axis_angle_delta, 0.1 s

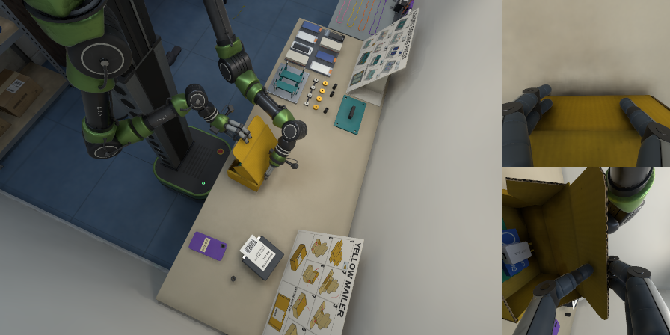R 407 -99 1063, 98 -11 -19, 19 -2 98, 0, tips 0 1 140, 12 16 145, -12 16 145. L 548 -91 907, 0 0 -100, -21 -98 0, 100, tips 0 59 146, 12 -58 147, -12 -58 147. Base. Camera 538 -509 1887, -8 36 -93, 92 39 8

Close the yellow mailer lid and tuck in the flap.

right position: -0.5 0.0 -1.0; rotation: -0.11 -0.99 0.00 5.9; thumb: 0.0 1.4 -0.9; index: 0.0 -1.5 -0.6; middle: 0.0 -1.5 -0.6
left position: 0.0 -0.1 0.0; rotation: -0.81 0.57 0.11 0.1; gripper: 10.0; thumb: 0.0 0.0 0.0; index: 0.0 0.0 0.0; middle: 0.0 0.0 0.0
base: 0.0 0.0 0.0
